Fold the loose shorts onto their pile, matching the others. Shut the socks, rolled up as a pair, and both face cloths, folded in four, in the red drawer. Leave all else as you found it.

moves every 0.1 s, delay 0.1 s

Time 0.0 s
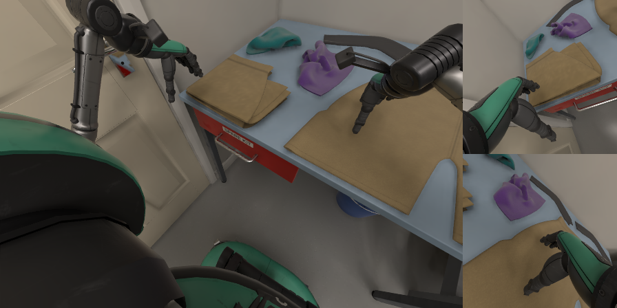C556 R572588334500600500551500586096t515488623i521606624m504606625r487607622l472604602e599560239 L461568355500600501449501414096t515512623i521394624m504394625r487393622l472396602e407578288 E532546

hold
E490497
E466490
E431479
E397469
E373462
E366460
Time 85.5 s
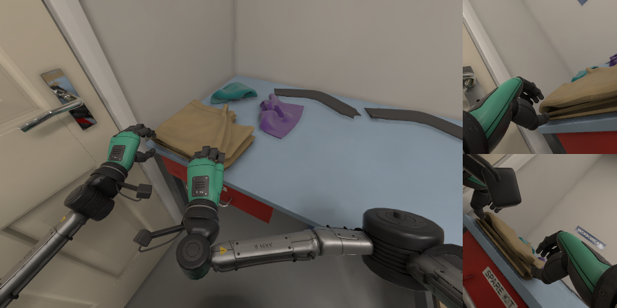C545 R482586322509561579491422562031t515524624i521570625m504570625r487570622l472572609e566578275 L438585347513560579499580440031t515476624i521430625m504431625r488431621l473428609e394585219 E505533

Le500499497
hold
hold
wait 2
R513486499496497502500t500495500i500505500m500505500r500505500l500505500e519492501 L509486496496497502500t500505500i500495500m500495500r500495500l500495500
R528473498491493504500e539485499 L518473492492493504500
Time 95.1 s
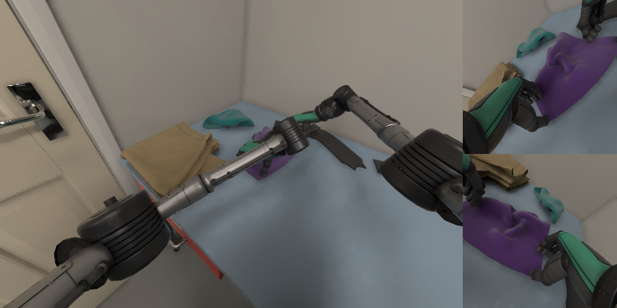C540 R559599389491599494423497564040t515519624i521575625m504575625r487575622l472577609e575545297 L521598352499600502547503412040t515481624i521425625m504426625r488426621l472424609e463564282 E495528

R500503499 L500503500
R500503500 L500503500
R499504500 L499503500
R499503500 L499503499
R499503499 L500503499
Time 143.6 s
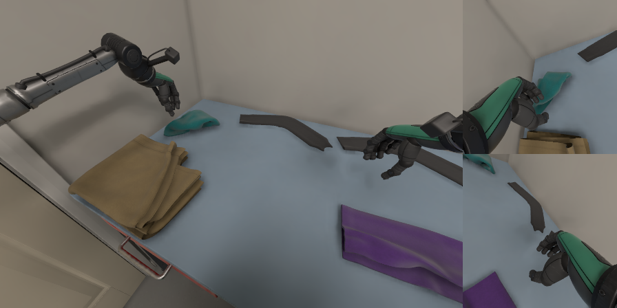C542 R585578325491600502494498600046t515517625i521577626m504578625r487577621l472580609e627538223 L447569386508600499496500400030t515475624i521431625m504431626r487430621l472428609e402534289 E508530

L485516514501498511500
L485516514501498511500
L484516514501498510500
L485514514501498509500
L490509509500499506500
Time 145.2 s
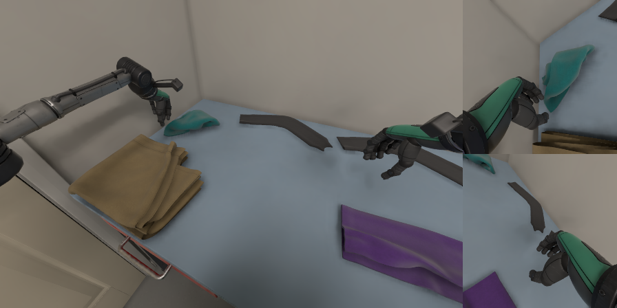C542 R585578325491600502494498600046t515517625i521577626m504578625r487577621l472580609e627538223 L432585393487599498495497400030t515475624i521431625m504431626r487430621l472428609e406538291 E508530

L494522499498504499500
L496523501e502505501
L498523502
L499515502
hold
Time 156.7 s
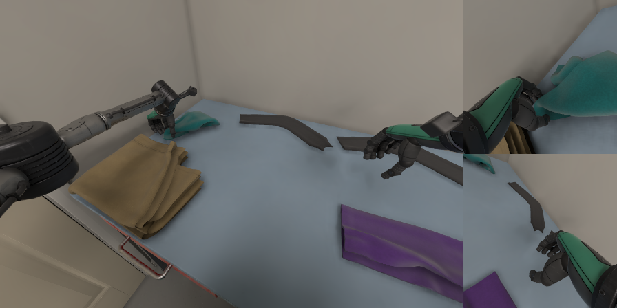C542 R585578325491600502494498600046t515517625i521577626m504578625r487577621l472580609e627538223 L433599398498600502570503428032t515479625i521433626m504431625r488432622l472429609e421543299 E508530

L498503500t500494500i500506500m500505500r500506500l500505500
Lt500494500i500506500m500505500r500506500l500505500
Lt501493500i500507500m500505500r500506499l500505500
Lt501493500i500507500m500505500r500506499l500505500
Lt501493500i500507500m500505500r500506500l500505500
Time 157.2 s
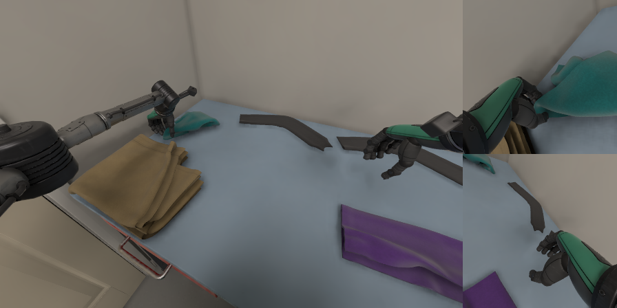C542 R585578325491600502494498600046t515517625i521577626m504578625r487577621l472580609e627538223 L433599397498600502570503429018t514473625i521442626m504438626r488441622l472437609e421543298 E508530

L499503500t500493499i500507499m500506499l500505500
Lt500493500i500507499m500506500r500505500l500505500
Lt500493500i500506499m500505500r500506500l500505500
Lt501494500m500505500l501505500
Lt501493499m500505500r500505500l501505500
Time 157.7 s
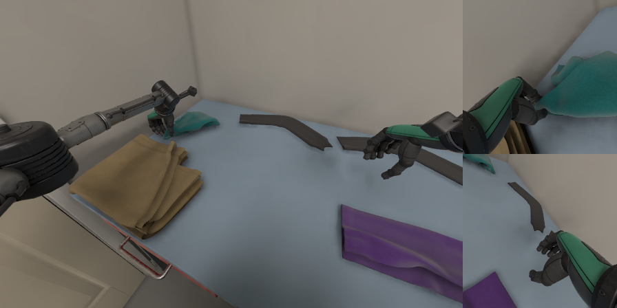C542 R585577325491600502494498600046t515517625i521577626m504578625r487577621l472580609e627538223 L433599397498600502570503429003t514466625i521450626m504446626r488450622l472444609e421543298 E508530

L498504500t501497499m500505500l500505500
Lt501494499m500503500l500505500
Lt502478492i498511495m500504497l500503500
Lt505462483i497519491m501507495
L499503500t507452472i497526486m501511492
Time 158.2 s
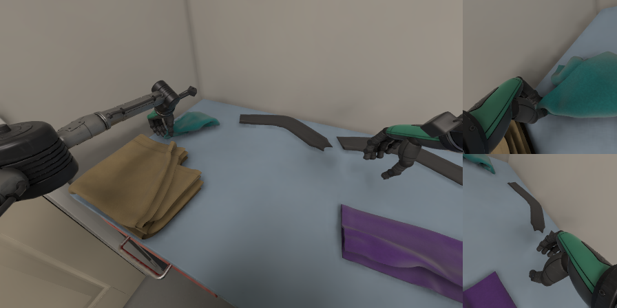C542 R585578325491600502494498600046t515517625i521577626m504578625r487577621l472580609e627538223 L433599398498600502570503429000t514465625i520451625m504451625r488453622l472451609e421543298 E508530

Lm501511493
L499503500
Lm497511494
L499504500
hold
L499503500
hold
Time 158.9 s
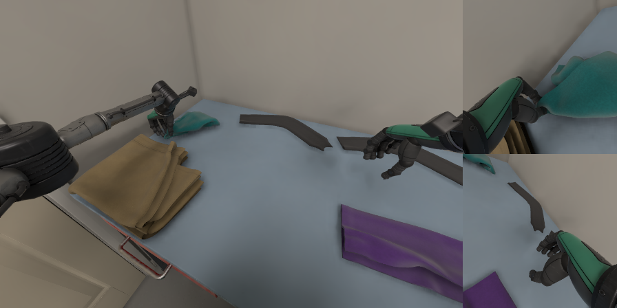C542 R585577325491600502494498600046t515517625i521577626m504578625r487577621l472580609e627538223 L433599398498600502570503429000t515463625i521450626m508450625r488453622l472451609e421543298 E508530

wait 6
L499504500
hold
hold
L499503500
hold
hold
L503487501501501502500
L507472502502503503500
L512461503503505503500
L513460502504505503500
L516460502505506503500
L518461502505506503500e500483501
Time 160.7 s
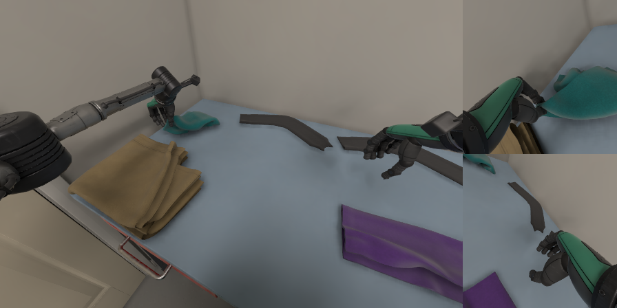C542 R585577325491600502494498600046t515517625i521577626m504578625r487577621l472580609e627538223 L437585399493599508565510425000t515463625i521450626m508450625r488453622l472451609e420538298 E508530

L520462502504506504500
L521462502504506504500
L522463500504507503500
L522463499505507503500
L521465496505506503500
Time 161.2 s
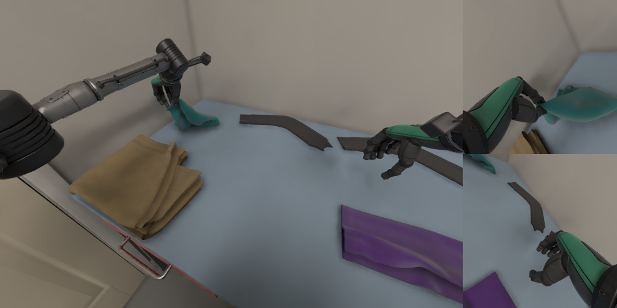C542 R585578325491600502494498600046t515517625i521577626m504578625r487577621l472580609e627538223 L448564400488598517554521419000t515463625i521449626m508450625r488453622l472451609e421530299 E508530

L521466494505506503500
L521465491505507503500e498485498
L521465489505508503500
L521463488505508502500
L522464487505508502500
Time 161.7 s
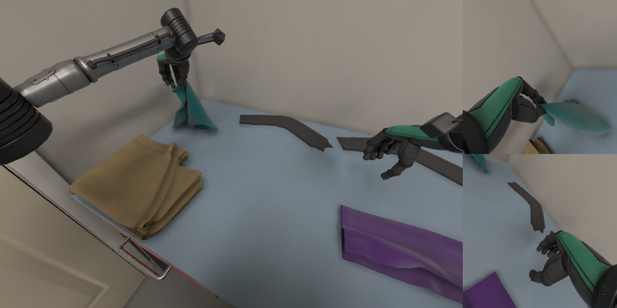C542 R585578325491600502494498600046t515517625i521577626m504578625r487577621l472580609e627538223 L458549396486595526544530415000t515463625i521449626m508450625r488453622l472451609e421524298 E508530

L523463487505508502500
L524464486505508502500
L526465486505508502500e503484498
L527467485505508501500
L527472484505508502500
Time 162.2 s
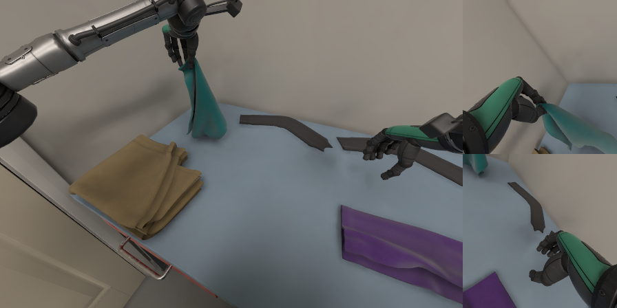C542 R585578325491600502494498600046t515517625i521577626m504578625r487577621l472580609e627538223 L470530390487592537531539413000t515462625i521449626m508450625r488453622l472451609e421517297 E508530

L527476484505508502500
L528480484505509502500
L529485483504509501500
L529488482503510500500
L529490480502511500500e501495499
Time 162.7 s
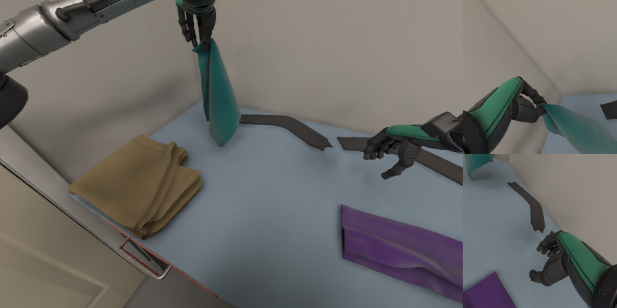C542 R585578325491600502494498600046t515517625i521577626m504578625r487577621l472580609e627538223 L484520382490588546517547413000t516462625i521448626m508450625r488453622l472451609e423515297 E508530

L528491478502512500500e498496498
L528492475502512500500e498495498
L529493473502512499500
L530494471501512500500
L531494470501512500500
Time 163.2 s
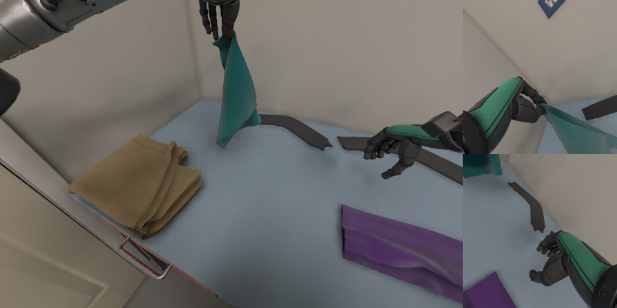C542 R585577325491600502494498600046t515517625i521577626m504578625r487577621l472580609e627538223 L499516371500587550500550413000t516462625i521448626m508450625r488453622l472451609e423512296 E508530

L530495469502512500500
L531497468502512499500
L529498469501512499500e503497500
L520499479501508500500
L508499491
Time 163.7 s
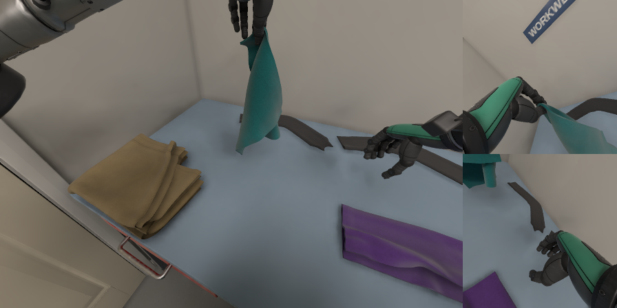C542 R585578325491600502494498600046t515517625i521577626m504578625r487577621l472580609e627538223 L515514355511585552482553417000t516462625i521448626m508450625r488453622l472451609e425512296 E508530

hold
hold
hold
hold
hold
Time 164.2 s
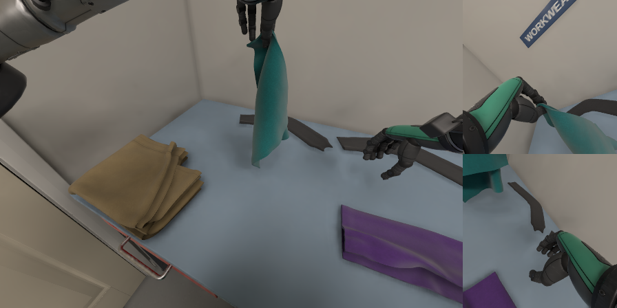C542 R585578325491600502494498600046t515517625i521577626m504578625r487577621l472580609e627538223 L516514355511585552481553417000t516462625i521448626m508450625r488453622l472451609e425512296 E508530

hold
hold
hold
hold
hold
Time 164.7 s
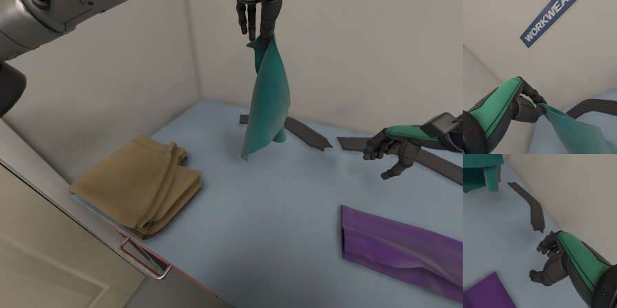C542 R585578325491600502494498600046t515517625i521577626m504578625r487577621l472580609e627538223 L516514355511585552481553417000t516462625i521448626m508450625r488453622l472451609e425512296 E508530

hold
hold
hold
hold
hold
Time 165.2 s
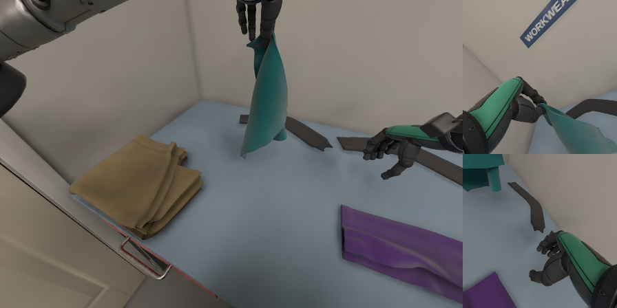C542 R585578325491600502494498600046t515517625i521577626m504578625r487577621l472580609e627538223 L516514355511585552481553417000t516462625i521448626m508450625r488453622l472451609e425512296 E508530

hold
hold
hold
hold
hold
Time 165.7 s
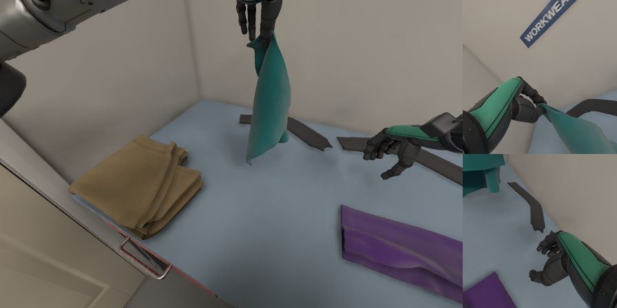C542 R585578325491600502494498600046t515517625i521577626m504578625r487577621l472580609e627538223 L516514355511585552481553417000t516462625i521448626m508450625r488453622l472451609e425512296 E508530

hold
hold
hold
hold
hold
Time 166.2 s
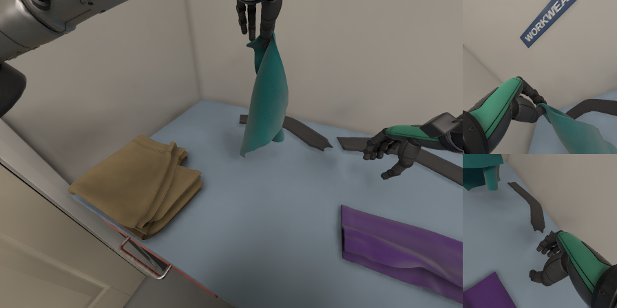C542 R585578325491600502494498600046t515517625i521577626m504578625r487577621l472580609e627538223 L516514355511585552481553417000t516462625i521448626m508450625r488453622l472451609e425512297 E508530

hold
hold
hold
hold
hold
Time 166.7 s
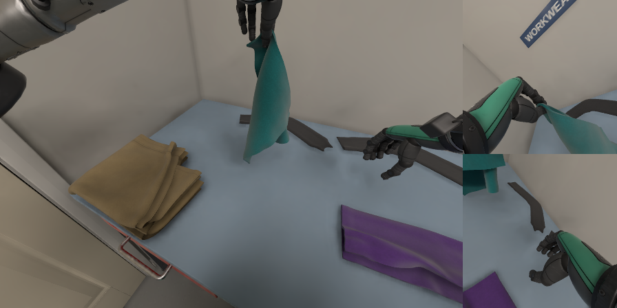C542 R585578325491600502494498600046t515517625i521577626m504578625r487577621l472580609e627538223 L516514355511585552481553417000t516462625i521448626m508450625r488453622l472451609e425512297 E508530

hold
hold
hold
hold
hold
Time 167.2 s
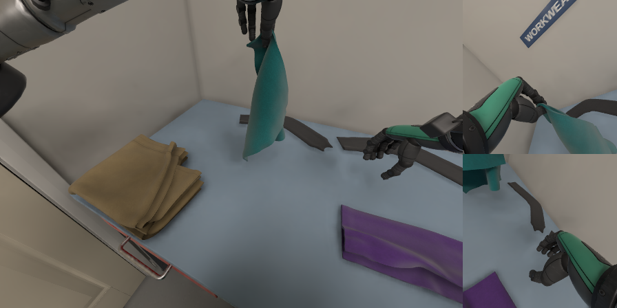C542 R585578325491600502494498600046t515517625i521577626m504578625r487577621l472580609e627538223 L516514355511585552481553417000t516462625i521448626m508450625r488453622l472451609e425512297 E508530

hold
hold
hold
hold
hold
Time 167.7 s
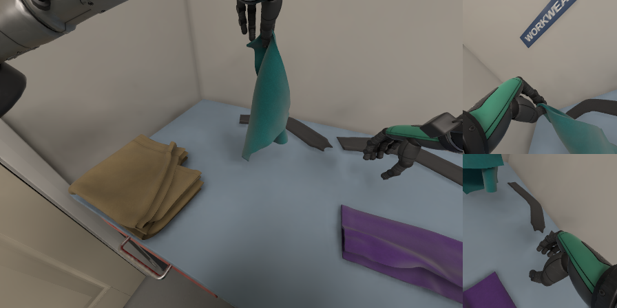C542 R585578325491600502494498600046t515517625i521577626m504578625r487577621l472580609e627538223 L516514355511585552481553417000t516462625i521448626m508450625r488453622l472451609e425512296 E508530

hold
hold
hold
hold
hold
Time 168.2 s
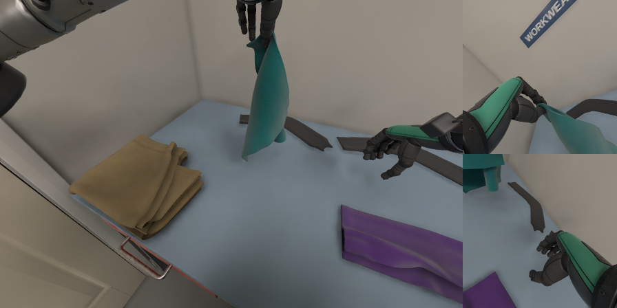C542 R585578325491600502494498600046t515517625i521577626m504578625r487577621l472580609e627538223 L516514355511585552481553417000t516462625i521448626m508450625r488453622l472451609e425512296 E508530

hold
hold
hold
hold
hold
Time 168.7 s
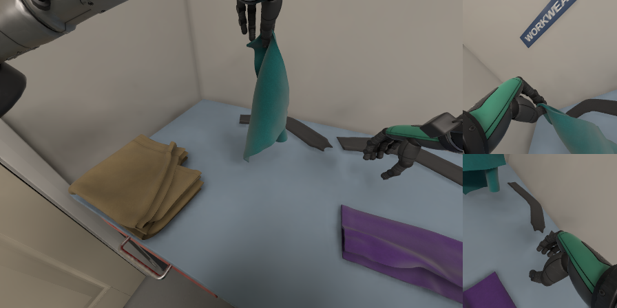C542 R585578325491600502494498600046t515517625i521577626m504578625r487577621l472580609e627538223 L516514355511585552481553417000t516462625i521448626m508450625r488453622l472451609e425512297 E508530

hold
hold
hold
hold
hold
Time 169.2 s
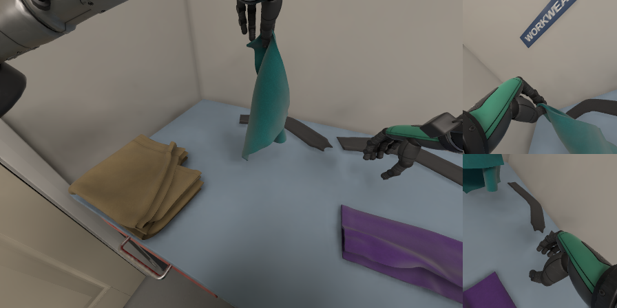C542 R585578325491600502494498600046t515517625i521577626m504578625r487577621l472580609e627538223 L516514355511585552481553417000t516462625i521448626m508450625r488453622l472451609e425512296 E508530

hold
hold
hold
hold
hold
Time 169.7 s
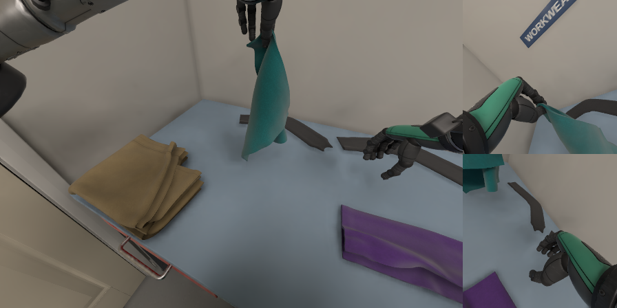C542 R585578325491600502494498600046t515517625i521577626m504578625r487577621l472580609e627538223 L516514355511585552481553417000t516462625i521448626m508450625r488453622l472451609e425512296 E508530

hold
hold
hold
hold
hold
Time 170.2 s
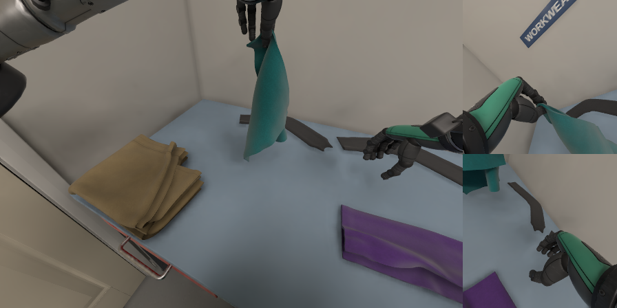C542 R585578325491600502494498600046t515517625i521577626m504578625r487577621l472580609e627538223 L516514355511585552481553417000t516462625i521448626m508450625r488453622l472451609e425512297 E508530

hold
hold
Ri500499500l500499500 L500499500500501500500
R498497499500502503500t500505500i500494500m500495500r500495500l500494500 L499499500500505500500
R496494499500504507500 L498499500500509500500
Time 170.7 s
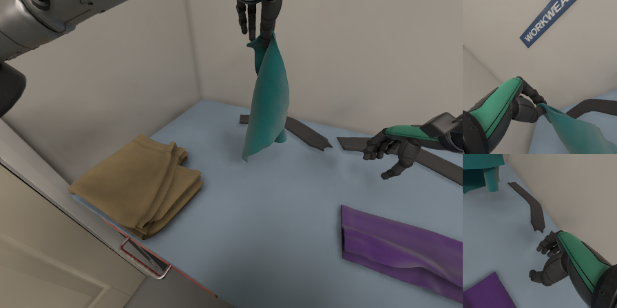C542 R584578325490599502495498600044t515517625i521576626m504577625r487577621l472578609e627538223 L516514355512585551479553418000t516462625i521448626m508450625r488453622l472451609e424512296 E508530

R495493498500505509500t500505500i500495500m500495500r500495500l500495500 L497500500500511499500
R494493498500506509500t500504499i500497499m500499499r500497500 L497500500500512499500
R494493498500506508500t501513497i500492498m500497499 L498500500500512500500
R493493499500506508500t500502500i500498500m500499500 L499500500500512500500
R492493499500505509500t500508499i500496500m500497500 L498500500500512500500
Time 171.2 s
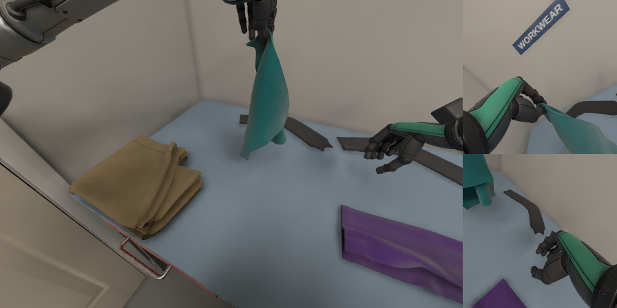C542 R581574324476597504505498600025t516529623i521566624m505571625r487571621l472573609e627537221 L515514355522585548464553423000t517462625i521448626m508450625r488453622l472451609e417516295 E508530

R492494499500505509500t499494501i500504501m499499501 L498499500500512500500
R491494499500505509500 L498500500499512500500
R491494500500506509500 L498500500499512499500
R490495500500506509500 L497499501500512499500
R490495500500505508500 L497500501500512500500e490504496
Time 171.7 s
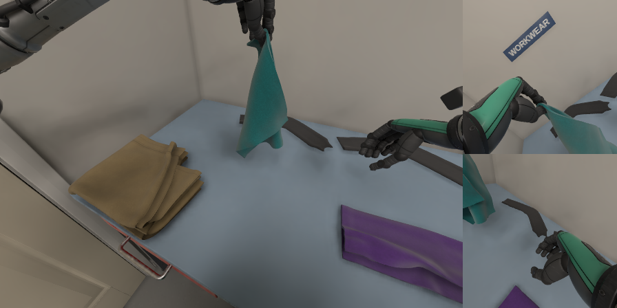C542 R576571324461592507515499599032t515523624i521570625m504570625r487571621l472573609e628537220 L515514355532585542449553432000t517462625i521448626m508450625r488453622l472451609e412520294 E508530

R489495499500505508500 L498500501500513500500
R489494500500505509500 L499499500500513499500
R488494500501506509500 L498500500500512499500
R488495500501505509500 L498500500500512500500
R487496499500505508500 L498500500500512500500
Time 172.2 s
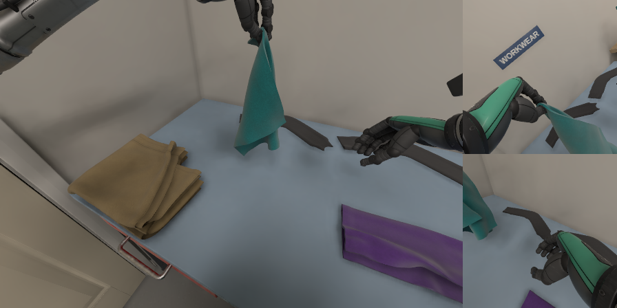C542 R570568324449585511524502597032t515523624i521570625m504570625r487571621l472573609e628536219 L514514355540585535436553445000t517462625i521448626m508450625r488453622l472451609e409522293 E508530

R487496500500505509500 L498500500500512500500
R486496500500506509500 L498500501500512500500
R487496500500506509500 L498500501500512500500
R486496500500505509500 L498499500500512499500
R486497500500505509500 L498500500500512499500
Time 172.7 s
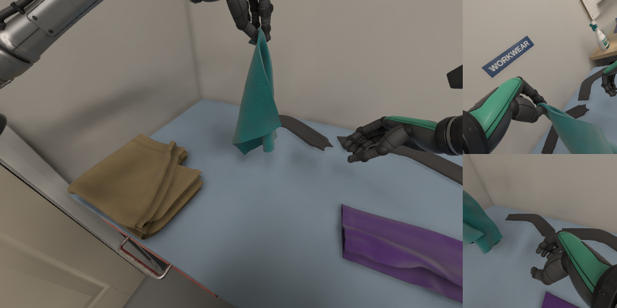C542 R563566325438577516532506594032t515523624i521570625m504570625r487571621l472573609e628537219 L513514355546585526426553459000t517462625i521448626m508450625r488453622l472451609e410526294 E508530

R485497500500505508500 L498500501500512500500
R486498500500506508500 L498500501500512500500
R485497500500506509500 L499500501499513500500
R485498501500506509500 L498501501499512500500
R484498501500505509500 L498501500500512500500e509501504
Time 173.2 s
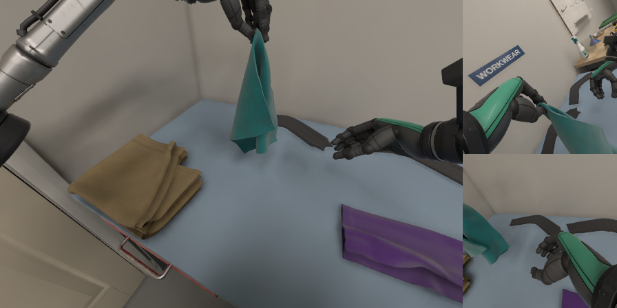C542 R555564325429567523540512591032t515523624i521570625m504570625r487571621l472573609e627538220 L513514355551585515419553475000t517462625i521448626m508450625r488453622l472451609e415530296 E508530

R483498501500505508500 L498501500500512500500
R482498500501505508500 L498501500500512500500
R481498500501505509500 L498503501500512500500
R480498502500506509500 L499504501500512500500
R479498502500506509500 L499504501500512500500
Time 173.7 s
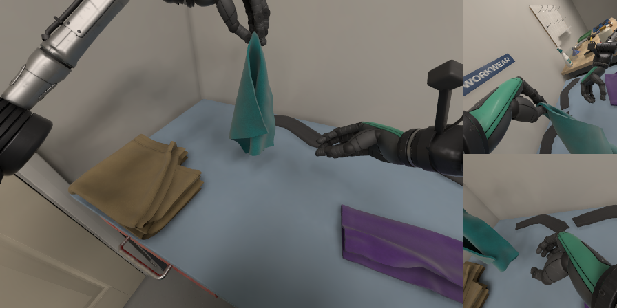C542 R546563326422555530546518587032t515523624i521570625m504570625r487571621l472573609e627541224 L512516355553585505416553493000t518462625i521448626m508450625r488453622l472451609e420531299 E508530

R478499502500505509500 L498504501500512500500
R478499502500505509500 L498504501500512500500
R477498502500506508500e495509518 L498505501500512500500
R476498502500506508500e494512519 L498505501500512500500
R476499503501505509500e492514519 L498505501500512500500
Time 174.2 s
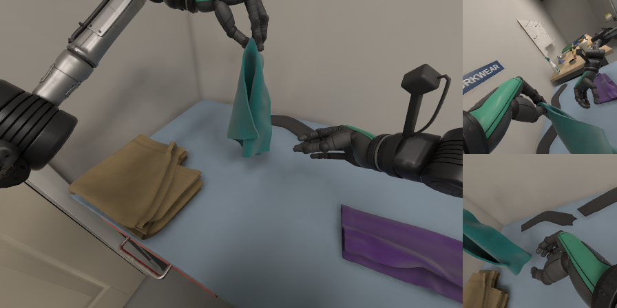C542 R534562327418544538551525582032t515523624i521570625m504570625r487571621l472573609e624547233 L511519355553584494416554510000t518462625i521448626m508451625r488453622l472451609e429530301 E508530

R475500503500505509500 L499506500500512500500
R475499503500506509500 L499506500500512500500
R474499502500506509500 L498506501500512500500
R473500503500505509500 L498506501500512500500
R474500503500505508500 L499505501500511501500
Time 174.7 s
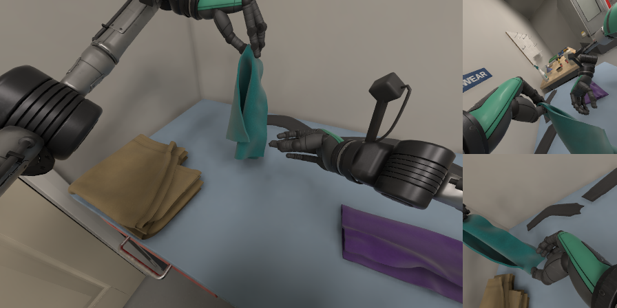C542 R522561329416530545554534577032t515523624i521570625m504570625r487571621l472573609e618557243 L510522355551584483420554528000t518461625i521448626m508451625r488453622l472451609e441526302 E508530

R484500502 L500503500500507501500
R494500500500502502500 L500501499
hold
R499499499
hold
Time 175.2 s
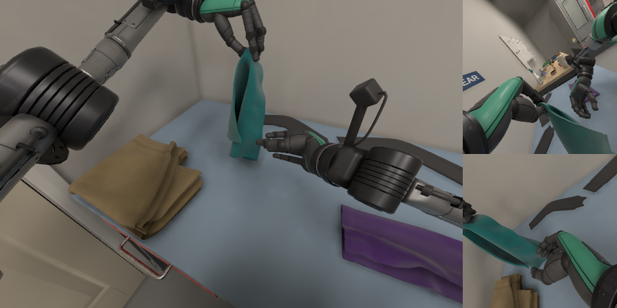C542 R517561330417527548555536575032t515523624i521570625m504570625r487571621l472573609e615561247 L510523355550585480422553532000t518461625i521448626m508451625r488453622l472451609e446523302 E508530

hold
hold
hold
hold
hold
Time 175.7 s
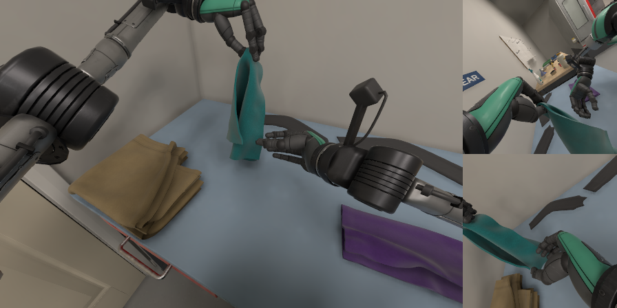C542 R517561330417527548555536575032t515523624i521570625m504570625r487571621l472573609e615561247 L510523355549585480422553532000t518461625i521448626m508451625r488453622l472451609e446523302 E508530

hold
hold
hold
hold
hold
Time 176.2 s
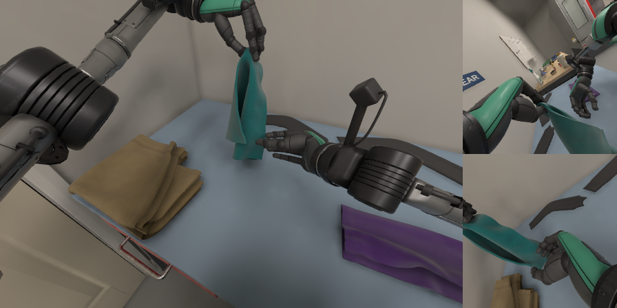C542 R517561330417527548555536575032t515523624i521570625m504570625r487571621l472573609e615561247 L510523355549585480422553532000t518461625i521448626m508451625r488453622l472451609e446523302 E508530

hold
hold
hold
hold
hold
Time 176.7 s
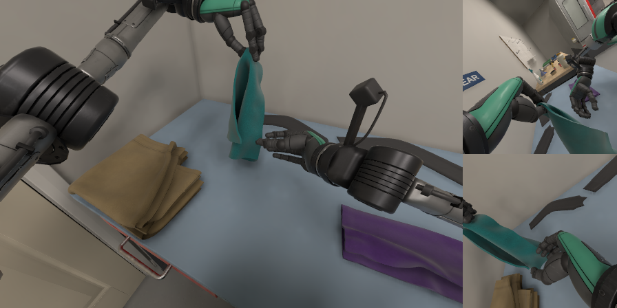C542 R517561330417527548555536575032t515523624i521570625m504570625r487571621l472573609e615561247 L510523355549585480422553532000t518461625i521448626m508451625r488453622l472451609e446523302 E508530

hold
hold
hold
hold
hold
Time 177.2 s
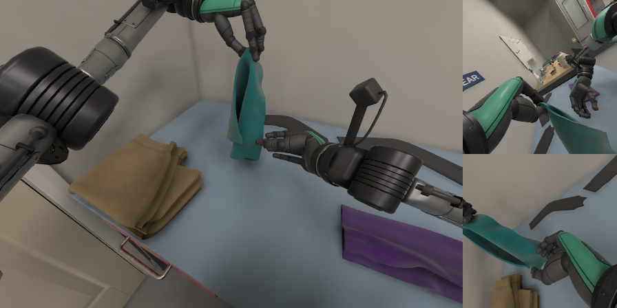C542 R517561330417527548555536575032t515523624i521570625m504570625r487571621l472573609e615561247 L510523355549585480422553532000t518461625i521448626m508451625r488453622l472451609e446523302 E508530

hold
hold
hold
hold
hold
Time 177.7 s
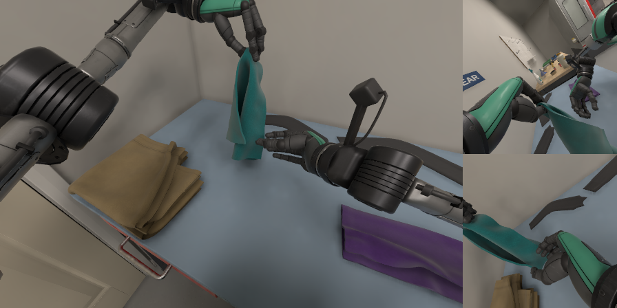C542 R517561330417527548555536575032t515523624i521570625m504570625r487571621l472573609e615561247 L510523355549585480422553532000t518461625i521448626m508451625r488453622l472451609e446523302 E508530

hold
hold
hold
hold
hold
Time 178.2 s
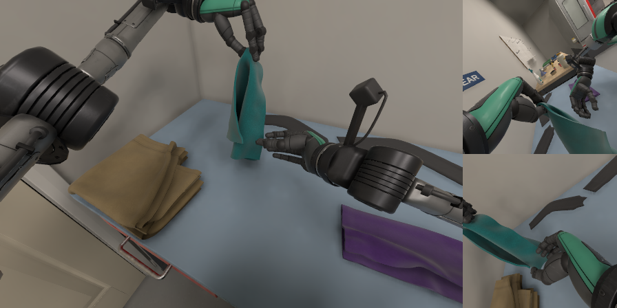C542 R517561330417527548555536575032t515523624i521570625m504570625r487571621l472573609e615561247 L510523355549585480422553532000t518461625i521448626m508451625r488453622l472451609e446523302 E508530

hold
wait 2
R499500499501500500500
R496500496503503498500
R491501493504506496500
R488500493505509494500
